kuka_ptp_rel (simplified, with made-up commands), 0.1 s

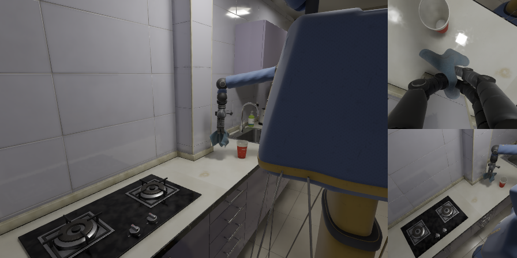R joints 104 82 -115 106 -79 -2 12, 581 -664 222, 0 -1 -100, -19 98 -1, 0, tips 0 -10 177, 15 9 179, -15 9 179. Torso joints 908. Base. Camera 56 826 637, 44 -86 -25, -89 -45 -1

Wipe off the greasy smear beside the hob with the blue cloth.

PTP_REL {A1 -1.12, A2 -0.63, A3 -0.31, A4 2.13, A5 1.24, A6 -0.96, A7 2.61}
